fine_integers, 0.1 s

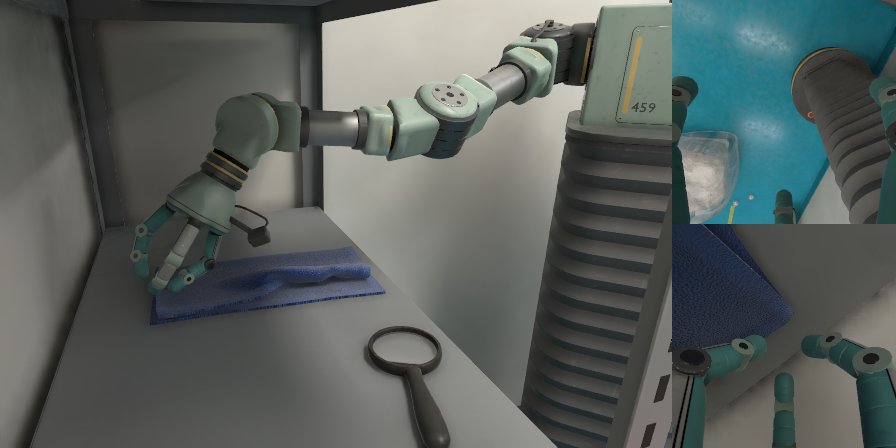R 699 -606 998, 52 -31 -79, 76 -24 60, 34, tips 0 -25 146, 22 12 146, -21 12 147. L 418 141 1151, 0 0 -100, 0 -100 0, 142, tips 0 82 147, 71 -41 147, -71 -41 147. Camera 1093 -154 1275, -84 -42 -34, -44 90 0
69923,-60596,99832,20671,14460,3560,3385,0,-2517,14637,2166,1246,14638,-2121,1250,14656,41802,14117,115137,-31415,-45,40,14210,0,8201,14657,7110,-4105,14653,-7109,-4104,14653

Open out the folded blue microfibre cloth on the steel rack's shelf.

69804,-60545,102916,20513,14513,3569,3464,0,-2534,14635,2273,1269,14586,-2161,1310,14655,41792,14116,115143,-31428,-49,39,14210,0,8201,14657,7110,-4105,14652,-7109,-4104,14653
